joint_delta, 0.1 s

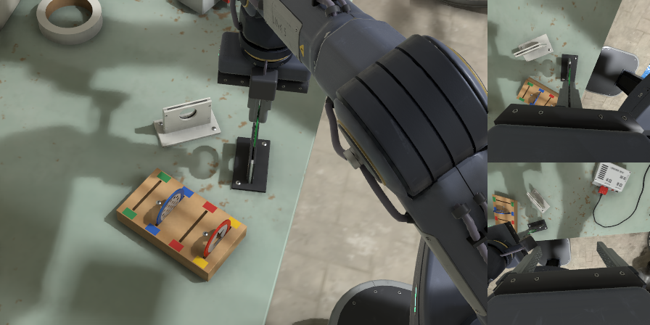R joints 13 14 25 87 -26 85 14, 442 -256 283, 0 0 -100, 0 -100 0, 110. L joints -30 51 16 81 -30 66 -21, 438 -95 128, 0 0 -100, -98 -18 0, 1. Torso joints 422. Camera 349 499 884, 9 -56 -83, -96 -26 7

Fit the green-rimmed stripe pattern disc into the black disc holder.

L501507498504497490501499
